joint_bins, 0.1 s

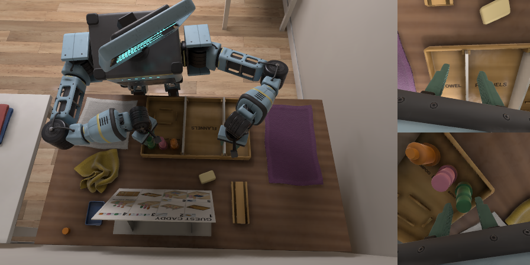R joints 117 16 -83 115 91 -97 47, 376 -8 104, 0 -1 -100, 80 -60 0, 42. L joints 127 65 -85 111 98 -101 25, 464 340 163, -1 0 -100, -38 -93 1, 52. Torso joints 374. Base. Camera 816 160 1157, -39 5 -92, 11 99 1

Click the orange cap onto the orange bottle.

131 130 132 128 133 126 130 97 128 128 128 128 128 128 128 120 128 128 128 128
